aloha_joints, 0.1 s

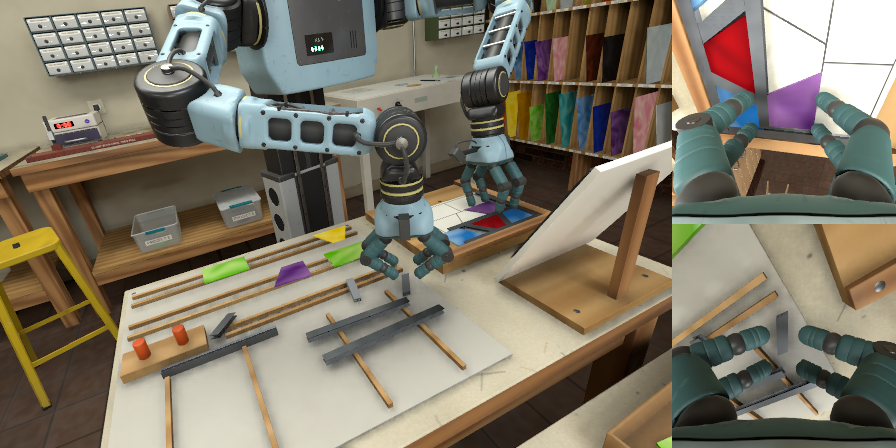R joints 57 42 -78 89 66 -79 3, 484 -198 875, 0 0 -100, 72 69 0, 22, tips 19 -19 109, 19 19 109, -19 19 109, -19 -19 109. L joints 93 27 -126 101 -104 52 -114, 453 97 888, 15 -4 -99, -96 25 -15, 58, tips 19 37 131, 19 -36 131, -19 -36 131, -19 38 131. Torso joints 796. Base. Camera 818 -554 1211, -74 52 -43, 62 77 -13
[1.624, 0.469, -2.200, 1.768, -1.824, 0.900, -1.983, 0.52, 0.019, 0.037, 0.131, 0.019, -0.036, 0.131, -0.019, -0.036, 0.131, -0.019, 0.038, 0.131, 0.995, 0.724, -1.369, 1.549, 1.146, -1.371, 0.055, 0.20, 0.019, -0.019, 0.109, 0.019, 0.019, 0.109, -0.019, 0.019, 0.109, -0.019, -0.019, 0.109, 0.796, 0.000, 0.000, 0.000]

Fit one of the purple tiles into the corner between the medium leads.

[1.622, 0.466, -2.198, 1.759, -1.823, 0.898, -1.987, 0.52, 0.019, 0.037, 0.131, 0.019, -0.036, 0.131, -0.019, -0.036, 0.131, -0.019, 0.037, 0.131, 0.995, 0.725, -1.369, 1.549, 1.145, -1.371, 0.055, 0.20, 0.019, -0.019, 0.109, 0.019, 0.019, 0.108, -0.019, 0.018, 0.108, -0.019, -0.019, 0.109, 0.796, 0.000, 0.000, 0.000]
